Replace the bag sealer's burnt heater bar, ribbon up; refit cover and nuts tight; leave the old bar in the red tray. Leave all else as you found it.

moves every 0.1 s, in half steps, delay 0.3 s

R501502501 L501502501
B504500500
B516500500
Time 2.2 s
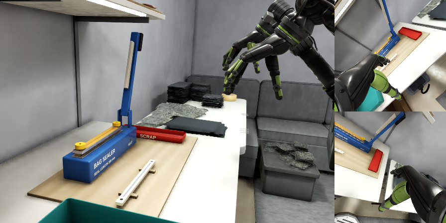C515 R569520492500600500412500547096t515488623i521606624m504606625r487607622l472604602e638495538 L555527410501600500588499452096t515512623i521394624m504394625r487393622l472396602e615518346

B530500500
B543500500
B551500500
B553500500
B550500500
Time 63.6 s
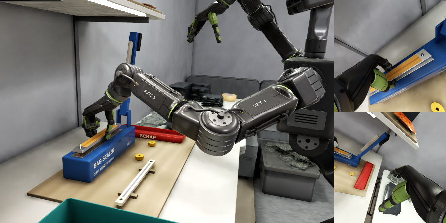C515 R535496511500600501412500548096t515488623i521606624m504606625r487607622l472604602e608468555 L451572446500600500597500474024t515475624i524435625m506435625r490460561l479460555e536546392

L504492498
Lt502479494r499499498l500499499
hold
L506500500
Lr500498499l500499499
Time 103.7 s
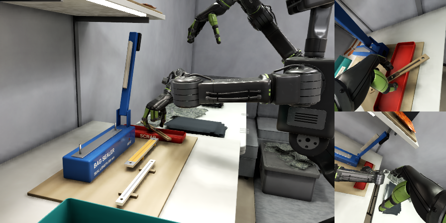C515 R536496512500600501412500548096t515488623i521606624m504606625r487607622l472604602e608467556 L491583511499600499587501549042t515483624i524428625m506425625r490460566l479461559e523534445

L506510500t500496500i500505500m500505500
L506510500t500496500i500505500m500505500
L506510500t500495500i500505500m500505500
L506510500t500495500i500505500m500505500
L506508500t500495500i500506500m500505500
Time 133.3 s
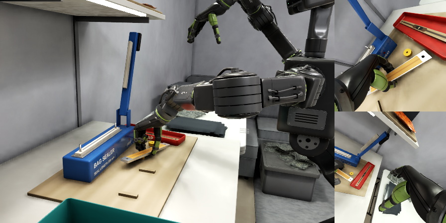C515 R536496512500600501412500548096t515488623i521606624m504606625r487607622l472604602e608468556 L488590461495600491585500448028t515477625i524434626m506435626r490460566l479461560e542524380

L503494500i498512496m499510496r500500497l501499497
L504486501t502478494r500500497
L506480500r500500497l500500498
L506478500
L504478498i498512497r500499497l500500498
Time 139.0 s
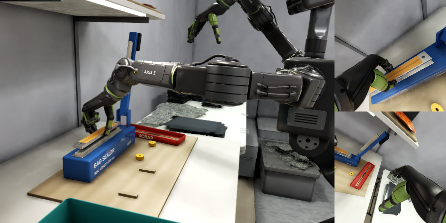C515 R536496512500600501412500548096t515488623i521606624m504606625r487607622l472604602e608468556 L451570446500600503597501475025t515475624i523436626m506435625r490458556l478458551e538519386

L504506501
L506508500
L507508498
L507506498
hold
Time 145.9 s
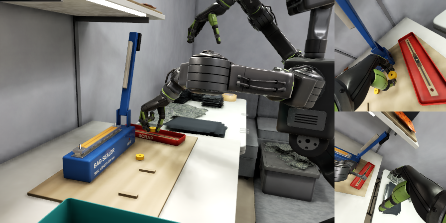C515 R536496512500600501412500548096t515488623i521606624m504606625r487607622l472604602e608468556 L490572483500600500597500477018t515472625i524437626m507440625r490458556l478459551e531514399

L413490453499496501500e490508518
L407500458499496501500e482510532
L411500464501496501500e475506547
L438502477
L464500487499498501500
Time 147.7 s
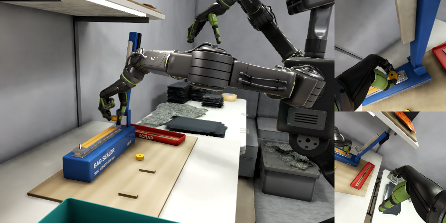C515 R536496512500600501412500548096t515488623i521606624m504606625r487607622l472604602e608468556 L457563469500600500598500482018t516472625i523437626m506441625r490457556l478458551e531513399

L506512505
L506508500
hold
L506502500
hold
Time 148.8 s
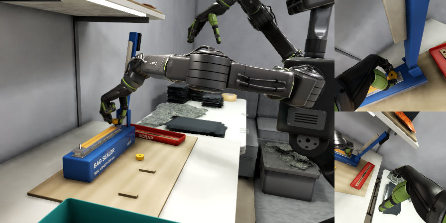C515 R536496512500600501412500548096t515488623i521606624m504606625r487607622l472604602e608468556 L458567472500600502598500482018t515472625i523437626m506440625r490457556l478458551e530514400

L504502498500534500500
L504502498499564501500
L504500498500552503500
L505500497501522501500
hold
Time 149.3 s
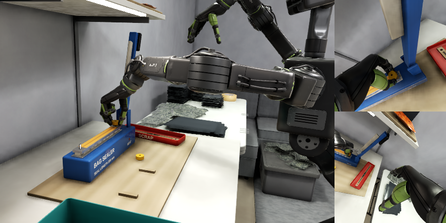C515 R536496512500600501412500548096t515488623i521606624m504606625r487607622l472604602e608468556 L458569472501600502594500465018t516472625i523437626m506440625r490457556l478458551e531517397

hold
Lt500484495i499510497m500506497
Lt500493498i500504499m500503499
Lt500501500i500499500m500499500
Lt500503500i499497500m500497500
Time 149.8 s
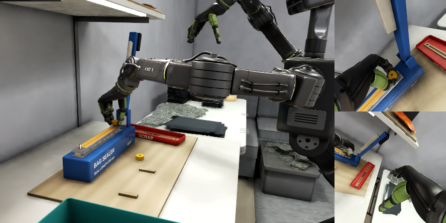C515 R536496512500600501412500548096t515488623i521606624m504606625r487607622l472604602e608468556 L458569472501600502586501449018t516472625i523436626m506440625r490457556l478458551e531518396

Lt500505500i499496500m500496500
Lt499511500i499489500m500487500r500502503l500501503
Lt499507500i500492500r500503504
L506500502t499503500r500502506l501502506
hold
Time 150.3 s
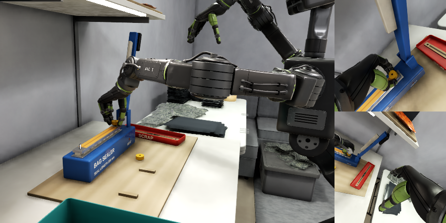C515 R536496512500600501412500548096t515488623i521606624m504606625r487607622l472604602e608468556 L458569472501600502586501449027t516476625i523432626m507436625r490457556l478458551e532518396

Li500501500l500500503
Lr500500502l500500502
L502500504499500501500r500500502
L495502512496500502500r500500502
L482502505r500500502l501500501
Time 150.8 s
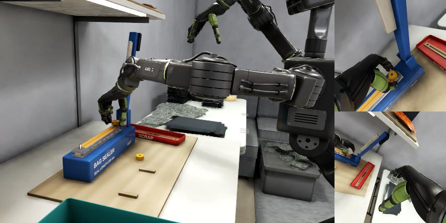C515 R536496512500600501412500548096t515488623i521606624m504606625r487607622l472604602e608468556 L458569472501600502586501449041t515481625i523425626m507425625r490460563l478460557e531518396

L470500492497500500500
L462500501t499497499
L463500524t499494499
L489498543t501492499e471500584
L519498551t503493499
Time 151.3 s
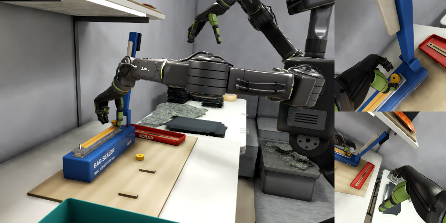C515 R536496512500600501412500548096t515488623i521606624m504606625r487607622l472604602e608468556 L452569472500600500586499449045t515486625i523426626m507425625r490460566l479461559e529518402

L545496534t506495500
L561498509t507501501
L545500473t505505501
L518502452t501506501
L490502454t498505501
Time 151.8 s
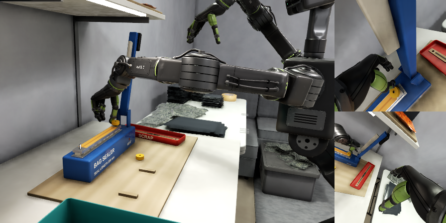C515 R535496512500600500412500548096t515488623i521606624m504606625r487607622l472604602e608468556 L452569481500600500586500449032t514473623i523426626m507425625r490460566l479461559e528516405

L469502465t493504501
L461502492t491499500
L462500525t492493499
L487498545t497492499
L520498550t501493499e479498567
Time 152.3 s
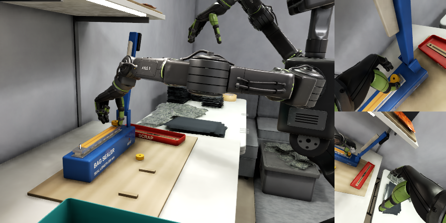C515 R536496511500600501412500547096t515488623i521606624m504606625r487607622l472604602e608468556 L452569472500600500586500450047t517487625i523426626m507425625r490460566l479461559e529517402

L546498533t504496500
L561498509t507501501
L547502474t506507502
L518502452t503510502
L490502451t499510501
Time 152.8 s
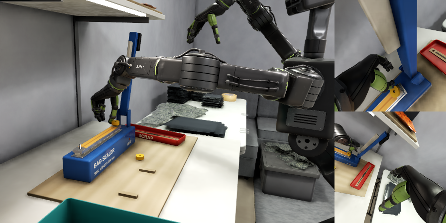C515 R535496512500600500412500548096t515488623i521606624m504606625r487607622l472604602e608468556 L452569481500600500586500449031t511471623i523426626m507425625r490460566l479461559e528515405

L471504464t495507500
L461502492t492501499
L463500526t493496499
L489498546t497495500
L519496551t501493500
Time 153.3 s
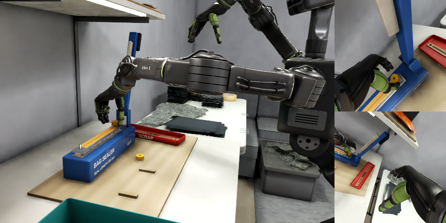C515 R536496511500600501412500547096t515488623i521606624m504606625r487607622l472604602e608468556 L452569472500600500586500450047t518488625i523426626m507425625r490460566l479461559e529517402

L546498533t506495501e488500535
L563500510t510500501e498496509
L548502476t508507502
L520504451t504509501
L490500451t501506501
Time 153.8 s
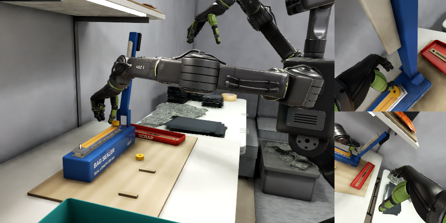C515 R535496512500600500412500548096t515488623i521606624m504606625r487607622l472604602e608467557 L452568481500600500586500449031t511472623i523426626m507425625r490460566l479461559e528515405

L469502465t496505500
L461502495t493500500
L465500528t493494499
L489498546t496491499
L519496551t501490499
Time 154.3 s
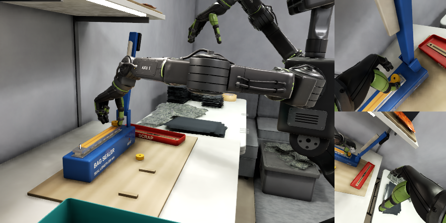C515 R536496511500600501412500547096t515488623i521606624m504606625r487607622l472604602e608468556 L452569472500600500586500450048t519488625i523426626m507425625r490460566l479461559e529517402

L545496534t505493500
L561498509t508499501e496498510
L552502471t507505502e502502491
L532502446t504508502e503506487
L517504454t500508501e500512497
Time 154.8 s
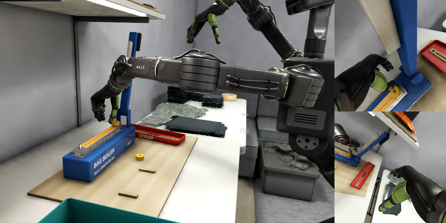C515 R535496512500600500412500548096t515488623i521606624m504606625r487607622l472604602e608468557 L452569481500600500586500449032t512472623i523426626m507425625r490460566l479461559e528515405

L510502477t497506500e490512518
L510500495t497502500e486508528
Lt498500500e484504534
hold
L506500500t499499500
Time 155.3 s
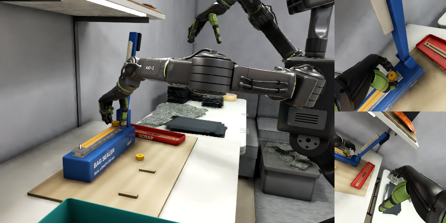C515 R536496511500600501412500547096t515488623i521606624m504606625r487607622l472604602e608467556 L458569472500600500586500449041t517482625i523426626m507425625r490460566l479461559e531516397

hold
hold
L505502515
L506502527
L496500510
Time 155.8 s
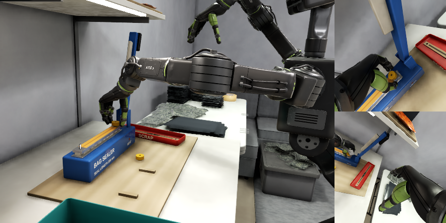C515 R536496512500600501412500548096t515488623i521606624m504606625r487607622l472604602e608468556 L458569472500600500586500449040t515481625i523426626m507425625r490460566l479461559e531516397

L485500484
L473500473
L463500481
L462500507t498495499
L473500537t499495499
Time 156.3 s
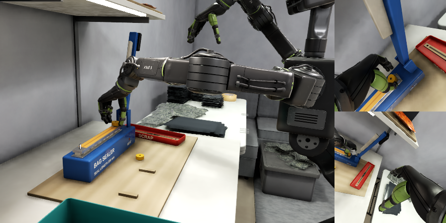C515 R536496512500600501412500548096t515488623i521606624m504606625r487607622l472604602e608468556 L455569473500600500586500449043t517484625i523426626m507425625r490460566l479461559e530516400

L502498555
L533498556t502498500e480496565
L561498527t505500501
L571498486t504503501
L537498452t501502500
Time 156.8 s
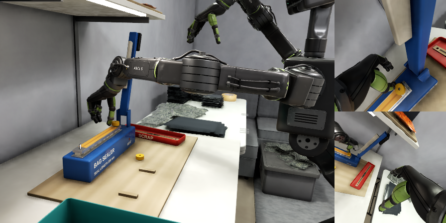C515 R535497512500600501412500548096t515488623i521606624m504606625r487607622l472604602e608468557 L448569480500600500586500449037t511477623i523426626m507425625r490460566l479461559e526515409

L495502445
L470502458
L462502480
L462500509t498496500
L473498537t499496500
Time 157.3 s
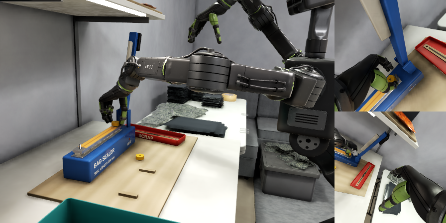C515 R536496511500600501412500547096t515488623i521606624m504606625r487607622l472604602e608468556 L455569473500600500586500449042t517483624i523426626m507425625r490460566l479461559e530516400

L503498554t501496500
L536500556e480500562
L561500527t504501501e494496522
L569500486t503503501e502498491
L535500454t501502500
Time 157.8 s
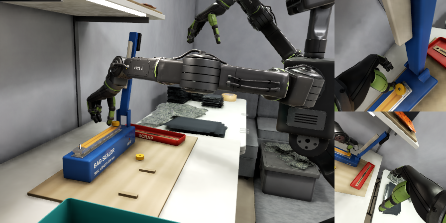C515 R535496512500600501412500548096t515488623i521606624m504606625r487607622l472604602e608468556 L448569478500600500586500449038t512478624i523426626m507425625r490460566l479461559e527516408

L495500445
L470502458
L460502478t497499500
L464500511t497496500
L474500538t499495499
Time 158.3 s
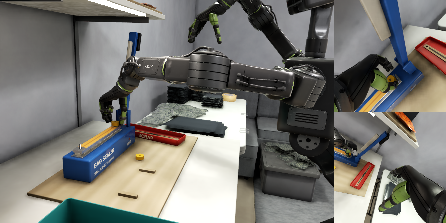C515 R536496511500600501412500547096t515488623i521606624m504606625r487607622l472604602e608468556 L455569473500600500586500449042t517483625i523426626m507425625r490460566l479461559e530516400

L503498554t501497500
L535500555t503498500
L561500527t505501500e494498522
L570500487t503503500e504496490
L537498455
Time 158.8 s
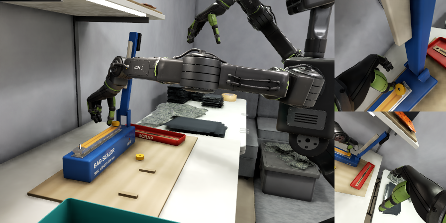C515 R535496512500600501412500548096t515488623i521606624m504606625r487607622l472604602e608468556 L448569480500600500586500449037t511477624i523426626m507425625r490460566l479461559e526515409

L495500445t500501500
L470502458
L462502480t498499500
L462500509
L473500537t499495500
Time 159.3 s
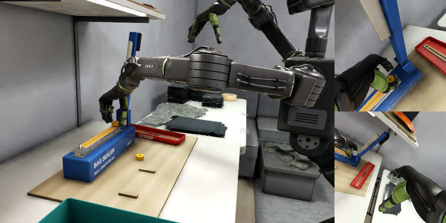C515 R536496511500600501412500548096t515488623i521606624m504606625r487607622l472604602e608467556 L455569473500600500586500449042t517483624i523426626m507425625r490460566l479461559e530515400

L503498554
L535498557e481500564
L563500529t505501501e493498523
L571500486e505502486
L545498452t501502500e507504480
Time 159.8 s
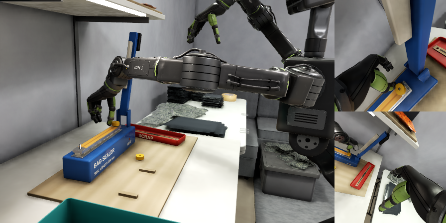C515 R535496512500600501412500548096t515488623i521606624m504606625r487607622l472604602e608468557 L448569479500600500586500449037t511477624i523426626m507425625r490460566l479461559e526515409

L515502441
L502502462
hold
L507500501
hold
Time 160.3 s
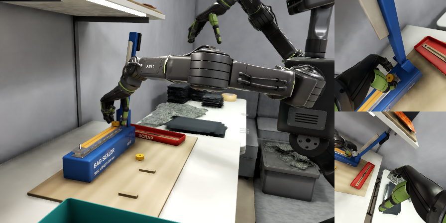C515 R536496511500600501412500547096t515488623i521606624m504606625r487607622l472604602e608468556 L458569472499600500586501450040t515481625i523426626m507425625r490460566l479461559e531514397

hold
hold
hold
hold
L504500501500470500500t500495500i501506500m500505500
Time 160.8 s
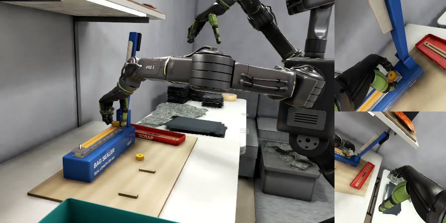C515 R536496512500600501412500548096t515488623i521606624m504606625r487607622l472604602e608468556 L458569472500600500586500449040t515481624i523426626m507425625r490460566l479461559e531514397

L506500500500444500500
L507498501500458500500t500495500i500507500m500505500
L507498498500484500500t500495500i500507500m500505500
L505500497t500496500i500507500m500505500
Lt500496500i500502499m500505500
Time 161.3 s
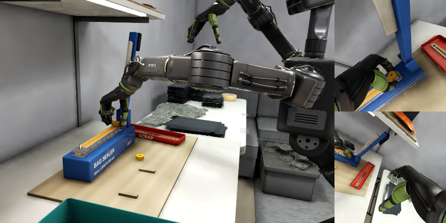C515 R536496512500600501412500548096t515488623i521606624m504606625r487607622l472604602e608468556 L458569472500600500596500472031t515477624i524431626m507430625r490460566l479461559e531513400

Lt500495500m500505500
Lt499500500m500505500
Lt500499500i499502500m500501500
L506500500500506500500t501488496i499508498m499505497r500500499l500500499
L506500500500534500500t502476492i498513496m499511495r500500497l500500497
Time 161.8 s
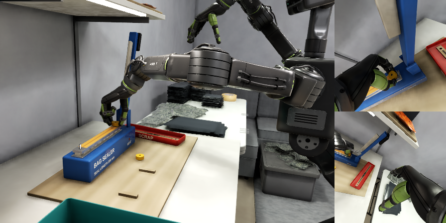C515 R536496512500600501412500548096t515488623i521606624m504606625r487607622l472604602e608468556 L458569472500600500597500475022t515472625i524435626m507436626r490460566l479461559e531513400

L507500498499564501500t503469487i498517494m499514493
L507500498499576501500t503470488i497517494r500500497l501500497
L507498498500576500500i497518494m500514494r500500497
L505498497500576500500l501499498
L507498498499578501500r500500497l500500498
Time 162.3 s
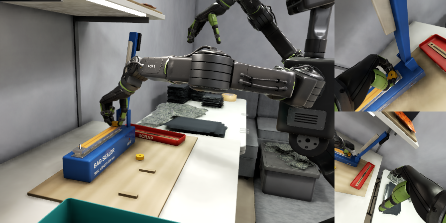C515 R536496512500600501412500548096t515488623i521606624m504606625r487607622l472604602e608468556 L458569472500600500584500445018t516469624i525435626m506438625r490460563l479461556e532516396

L508500499500570500500
L510500498503540500500t501472488r500499497l500500498
L510498498500514500500
hold
Lr500499499l500499499
